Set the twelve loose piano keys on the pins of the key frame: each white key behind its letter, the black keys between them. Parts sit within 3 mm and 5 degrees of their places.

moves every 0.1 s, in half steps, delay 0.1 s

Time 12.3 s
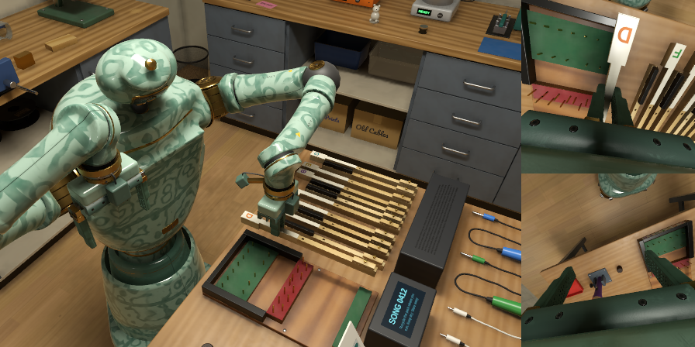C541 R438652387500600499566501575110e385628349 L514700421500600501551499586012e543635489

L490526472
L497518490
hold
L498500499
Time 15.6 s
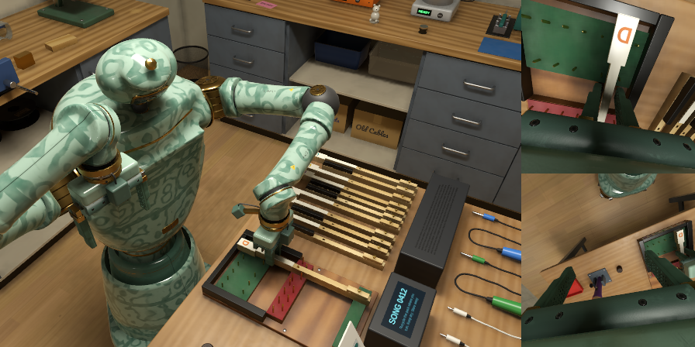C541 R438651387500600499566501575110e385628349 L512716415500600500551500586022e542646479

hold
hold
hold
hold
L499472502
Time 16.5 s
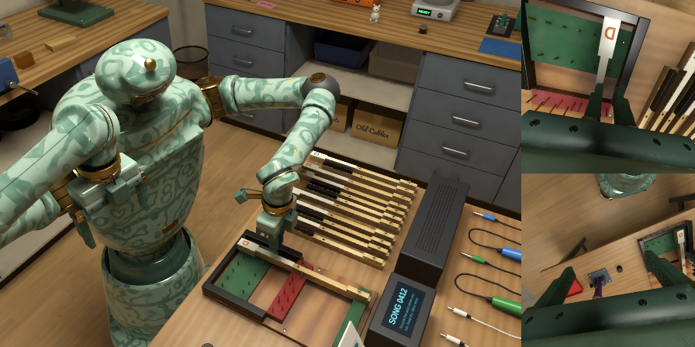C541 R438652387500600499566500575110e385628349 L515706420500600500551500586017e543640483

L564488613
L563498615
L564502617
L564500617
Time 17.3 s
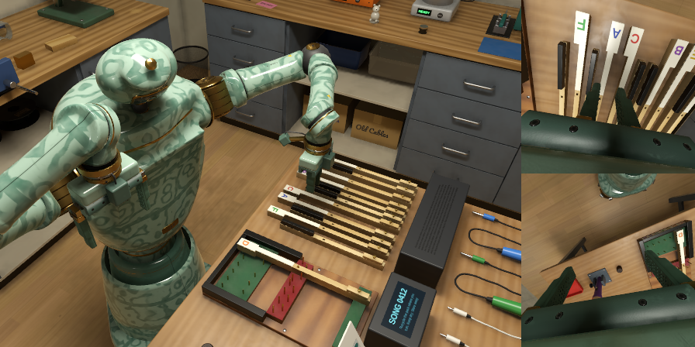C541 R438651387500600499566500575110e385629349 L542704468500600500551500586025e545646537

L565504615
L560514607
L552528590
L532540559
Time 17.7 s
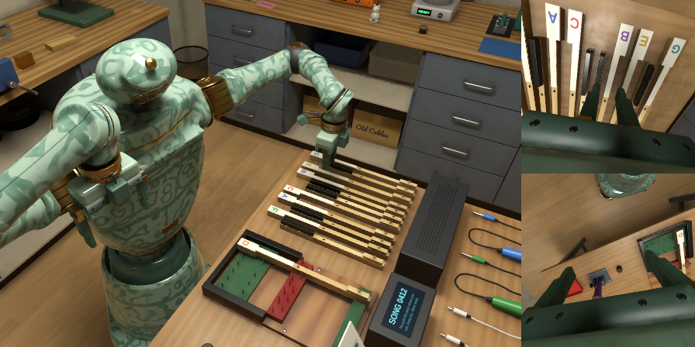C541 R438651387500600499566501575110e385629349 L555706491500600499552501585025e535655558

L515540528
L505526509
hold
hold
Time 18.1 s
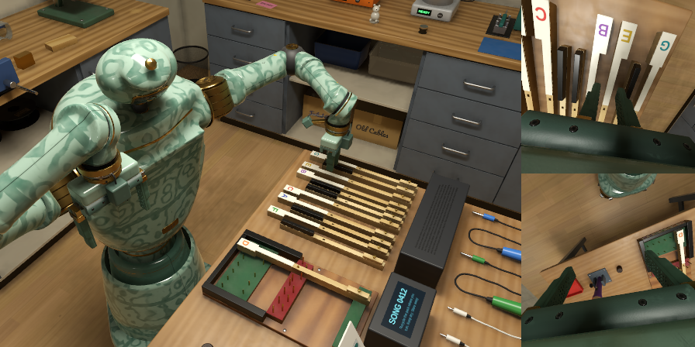C541 R438651387500600499566501575110e385628349 L558712496500600500552500585025e531659563

hold
L500510504500498500494
L503522510
L503530510
L500532504
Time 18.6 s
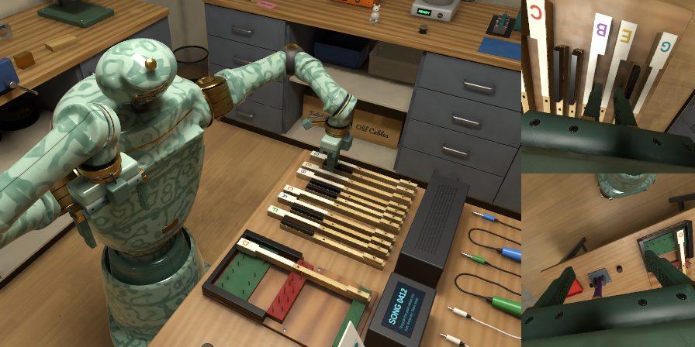C541 R438651387500600499566501575110e385628349 L559715497500600501551499586019e530660564

L500530500
L498528499
L498524499498500499500
L500518500
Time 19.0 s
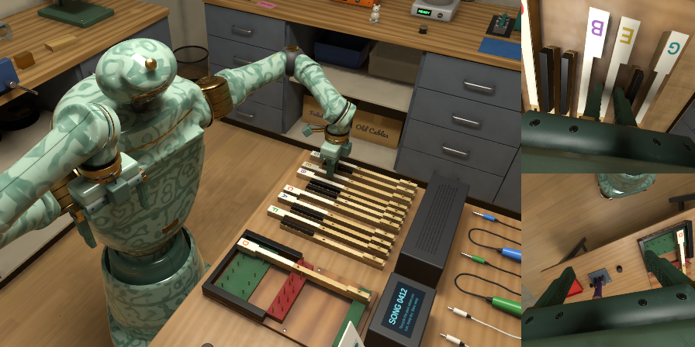C541 R438651387500600499566501575110e385628349 L559721498500600501551499586019e530660564

hold
hold
hold
L497498501500500500481
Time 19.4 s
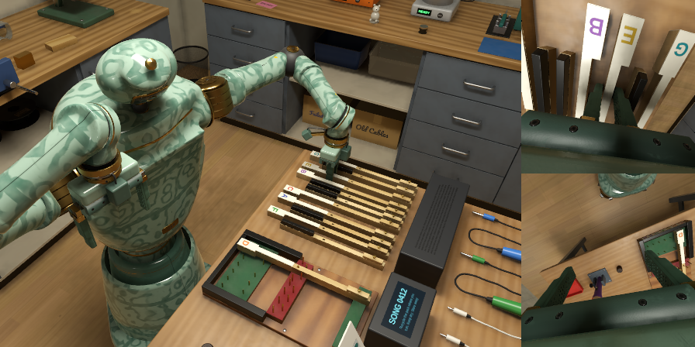C541 R438651387500600499566501575110e385628349 L559724498500600500551500586019e530661564

hold
L500500500
hold
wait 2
L499472502
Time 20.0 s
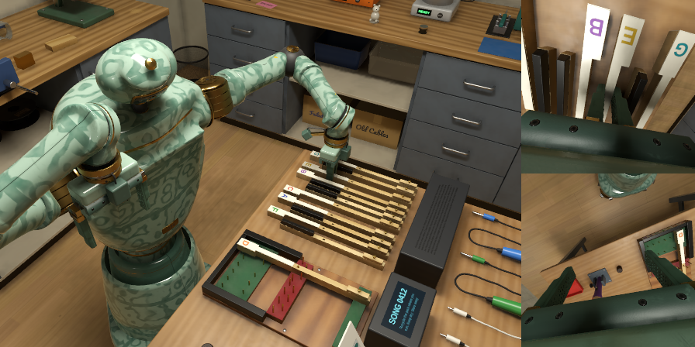C541 R438651387500600499566501575110e385628349 L559724498500600500551500586012e530661564

L498440499
L492408488
L481394473
L462416439
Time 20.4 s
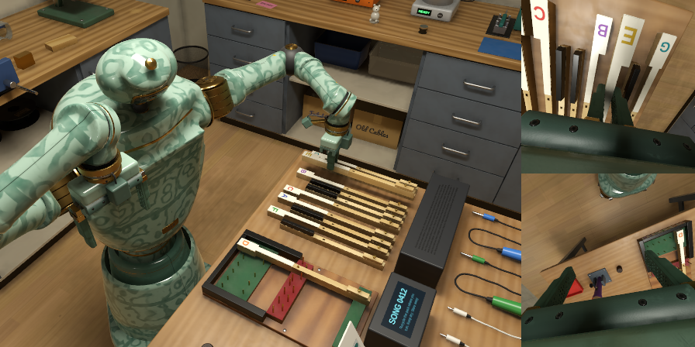C541 R438651387500600499566501575110e385628349 L558710496500600499551500586012e530659564

L444452406502500501500e550456430
L433480388e554450410
L431492385e550452399
L431500385e543456390
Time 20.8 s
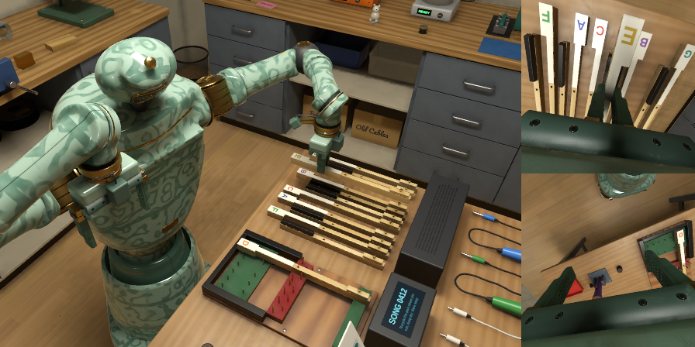C541 R438651387500600499566501575110e385628349 L546700476500600501551499586012e539651550

L433500384e535460383
L431498383e526466374
L429498382
L429500382
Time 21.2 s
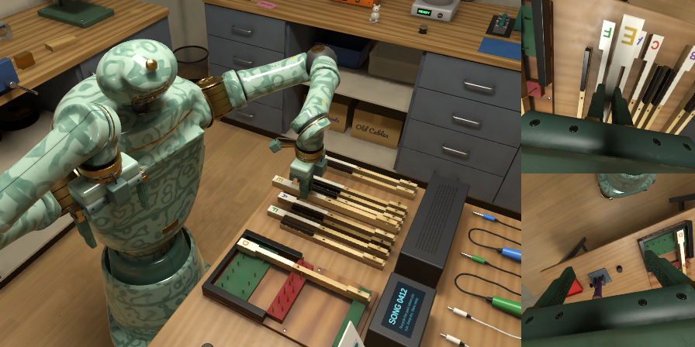C541 R438651387500600499566501575110e385629349 L532700452500600501551499586012e547642525

L431500383
L432500381
L433500384
L437508390
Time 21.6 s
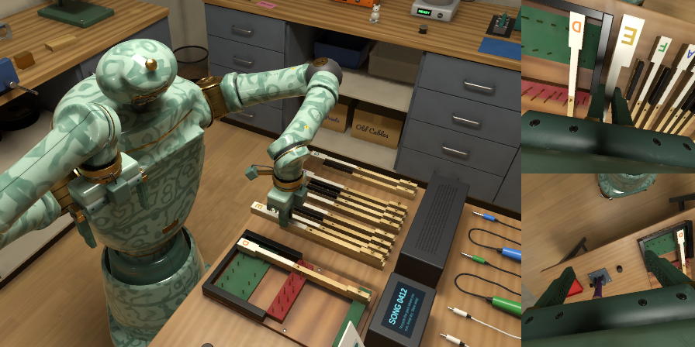C541 R438651387500600499566501575110e385628349 L518700427500600501551499586012e545637497

L443516403
L462528435
L481532466
L494524489
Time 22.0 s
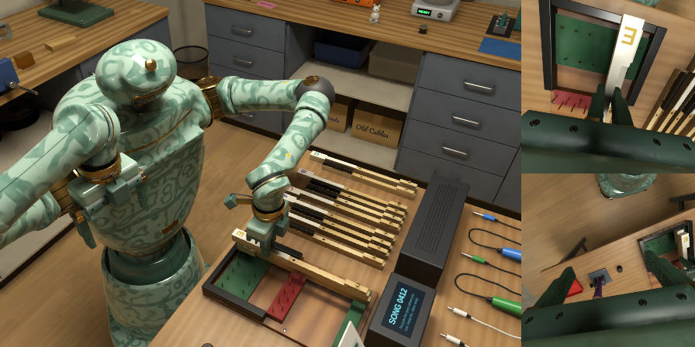C541 R438652387500600499566501575110e385628349 L508705410500600501551499586012e538638475

hold
L498500499
hold
L500500500
L502502501
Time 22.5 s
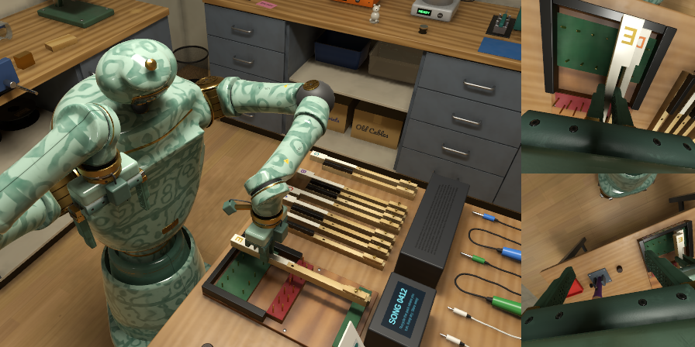C541 R438651387500600499566501575110e385629349 L508707409500600500551500586012e538640474

L503506499
L501508498
L500510500
L499510502
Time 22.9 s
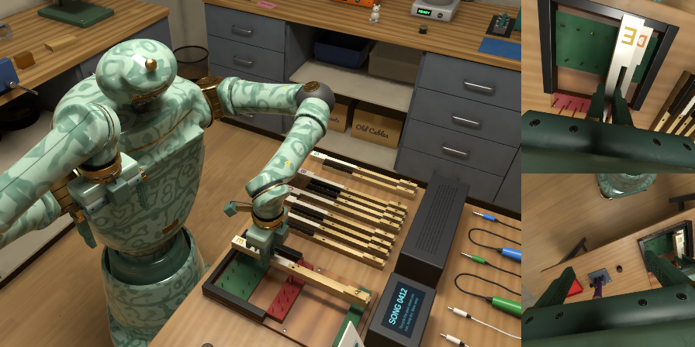C541 R438651387500600499566501575110e385629349 L508708409500600500551500586012e538641473

L499510502
L500508500
L500508500
L499510502
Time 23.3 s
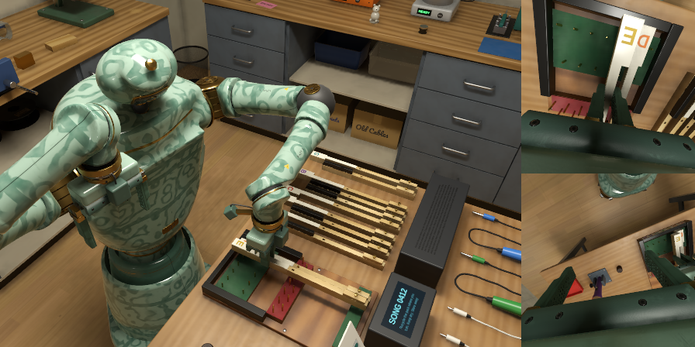C541 R438651387500600499566501575110e385629349 L508711409500600500551500586012e538642473

L499510502
L500510500
L498510499
L497510501
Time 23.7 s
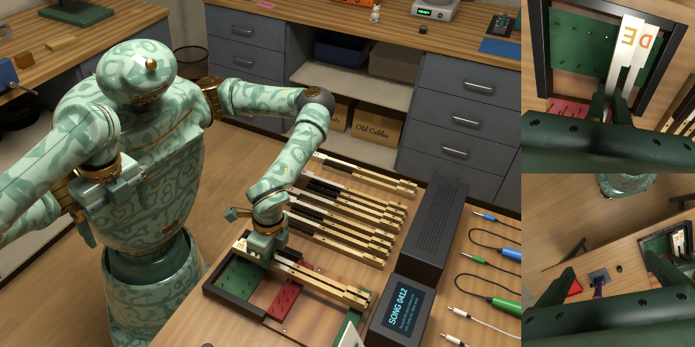C541 R438651387500600499566501575110e385629349 L508713409500600500551500586012e538644473

L499510502
L500510500
L500508500
L499504502
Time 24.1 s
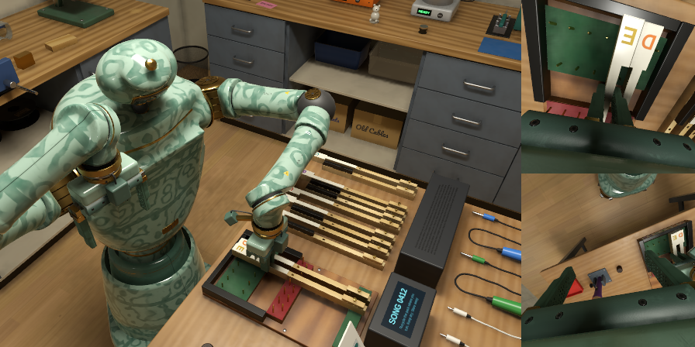C541 R438651387500600499566501575110e385629349 L508716409500600500551500586012e539645472

hold
hold
L500500500500500500510
L500500500500500500505
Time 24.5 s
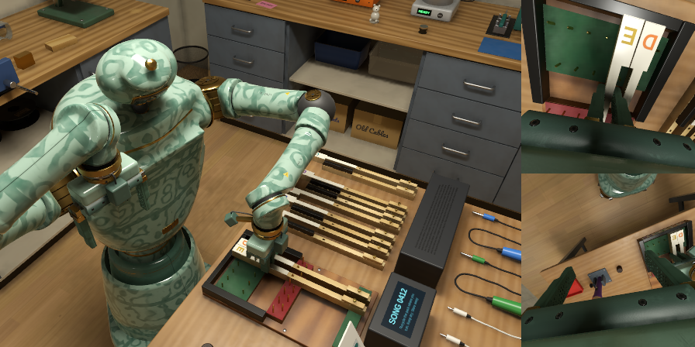C541 R438651387500600499566501575110e385629349 L508716409500600500551500586012e539646473

hold
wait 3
L499472502
L503446510
L523438540
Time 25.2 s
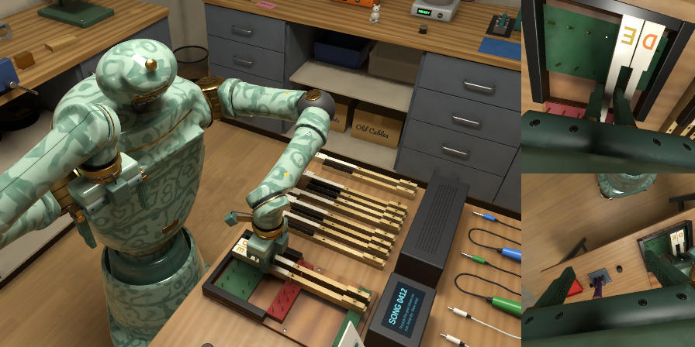C541 R438652387500600499566501575110e385629349 L508714409500600500551500586017e538644473

L545448575e531476582
L564468598
L569486606502500501500
L569498611
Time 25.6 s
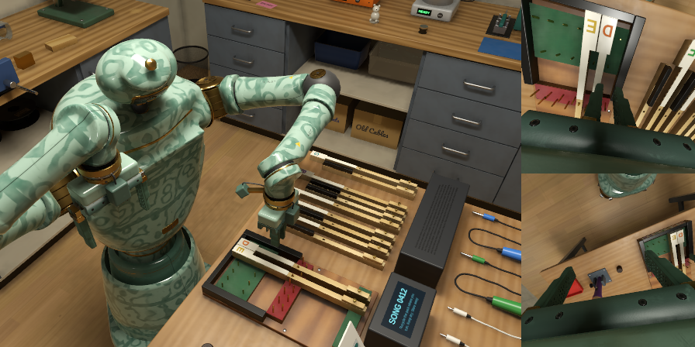C541 R438651387500600499566501575110e385629349 L517704422500600499551501586017e544639488

L569500611
L571500611
L571500611
L571500611
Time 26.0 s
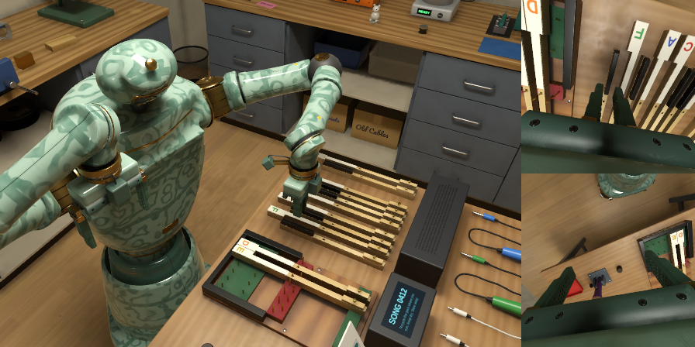C541 R438651387500600499566500575110e385629349 L531703444500600499551501586017e548642515

L570500609
L566506603
L557514593
L541522564
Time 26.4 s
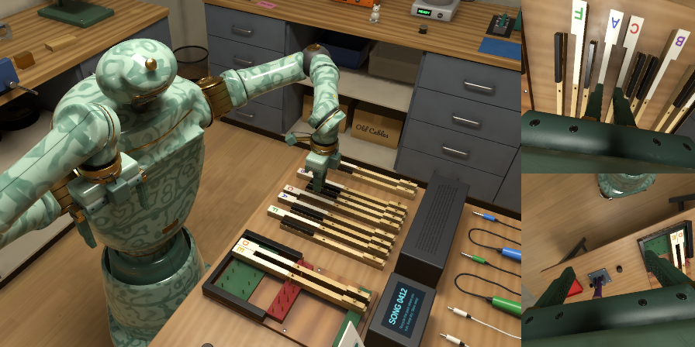C541 R438651387500600499566500575110e385629349 L546704467500600499551501586017e544648539

L524526536
L511520515
hold
L499500502500500500500
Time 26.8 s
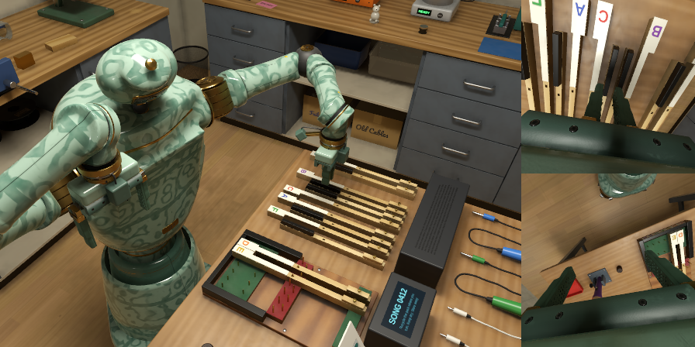C541 R438651387500600499566501575110e385629349 L552708476500600500551500586017e541653547

hold
L500502500
L500516500
L498532499
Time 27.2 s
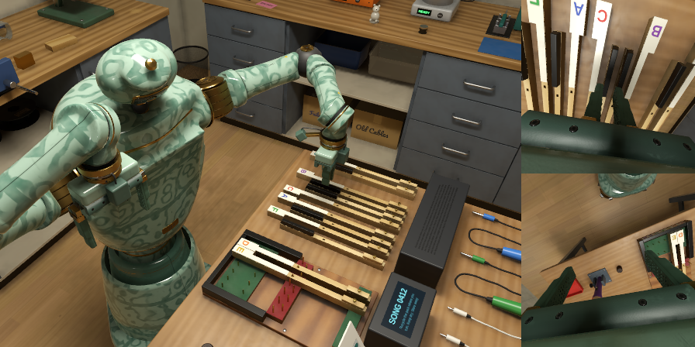C541 R438651387500600499566501575110e385629349 L552709476500600500551500586017e541653548

L498540499
L498540499498500499500
L500532500
L500522500
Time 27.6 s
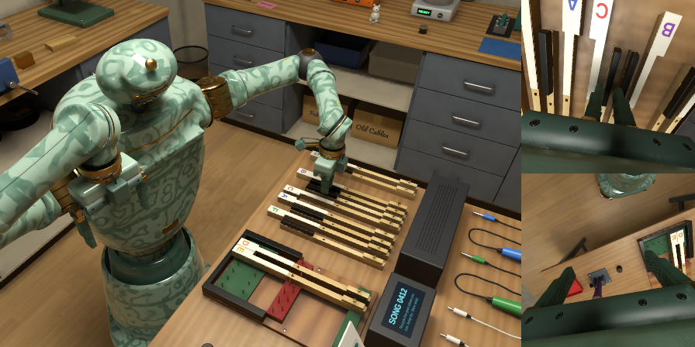C541 R438651387500600499566501575110e385629349 L552717476500600500551500586017e542655547

L500512500
hold
hold
L497498501500500500483
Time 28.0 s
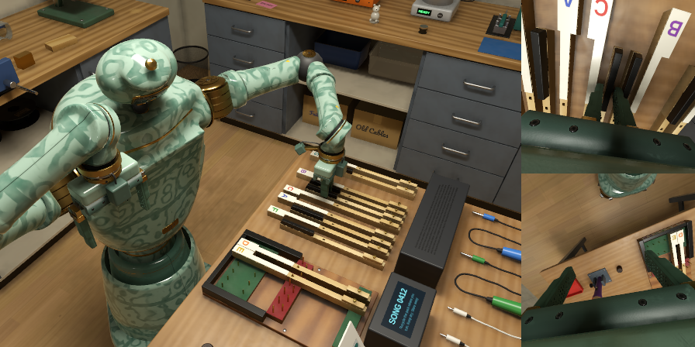C541 R438651387500600499566501575110e385629349 L552720476500600500551500586017e542656547

hold
L500498500
hold
hold
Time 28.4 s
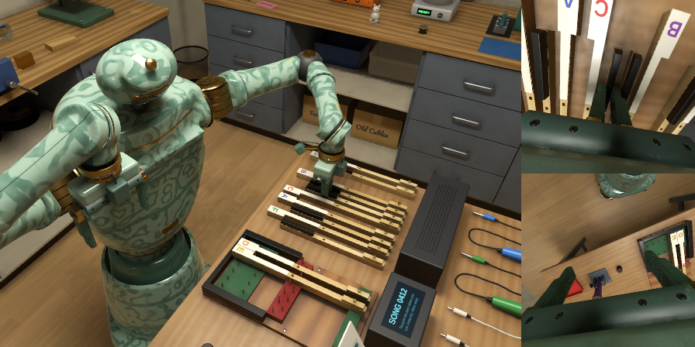C541 R438651387500600499566501575110e385629349 L552720476500600500551500586009e542656547

hold
L499474502
L498446499
L494416493
L488400482
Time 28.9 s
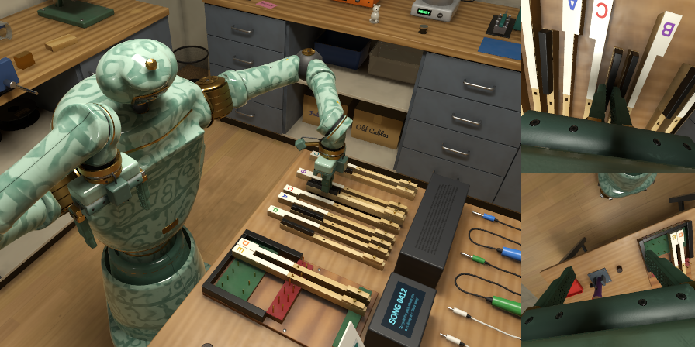C541 R438651387500600499566501575110e385629349 L552714476500600500551500586009e541655548

L470414453
L454444423
L444474404
L440490398
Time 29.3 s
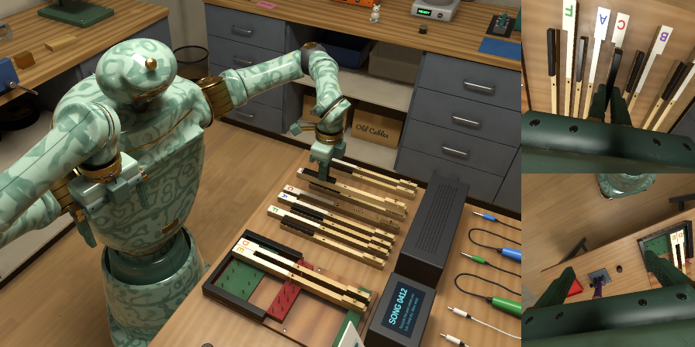C541 R438651387500600499566501575110e385628349 L546698466500600500551500586009e544647538

L439498397
L439500395
L439500395
L439500395
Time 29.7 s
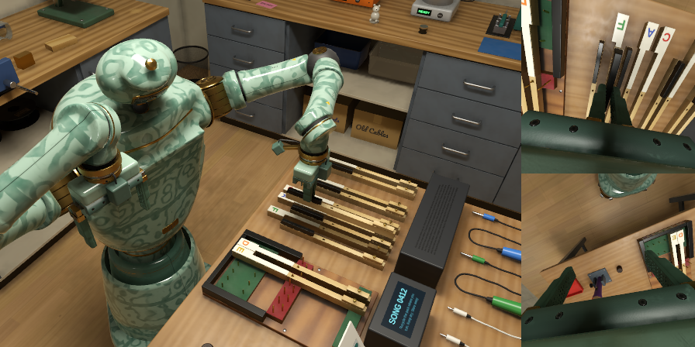C541 R438651387500600499566501575110e385628349 L534697444500600500551500586009e548640515

L439500395
L441502396
L444508404
L451518415
